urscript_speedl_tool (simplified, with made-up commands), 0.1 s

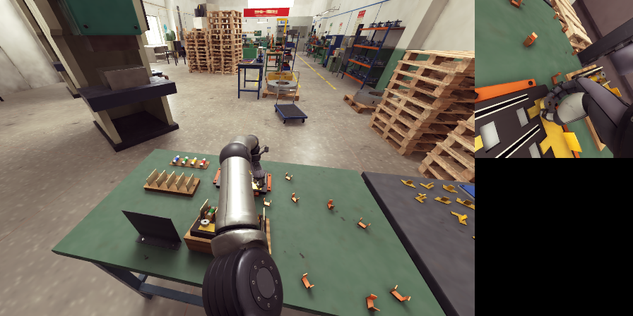R 100 566 524, -1 100 0, 28 0 -96, 21, tips 14 22 105, 20 57 105, 5 56 105, -9 36 47. Base. Head -80 38. Camera 1456, 0 62 79, 100 0 0

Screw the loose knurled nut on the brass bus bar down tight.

speedl(in_tool([0.000, 0.000, 0.000, 0.00, 0.00, 0.00]), a=5)
rq_move(191)
set_thumb([-0.001, -0.052, 0.010])
set_index([0.000, 0.030, 0.010])
set_middle([0.000, 0.031, 0.010])
set_ring([0.000, 0.000, 0.000])
set_base([0.000, 0.000, 0.00])
set_head([0.00, 0.00])
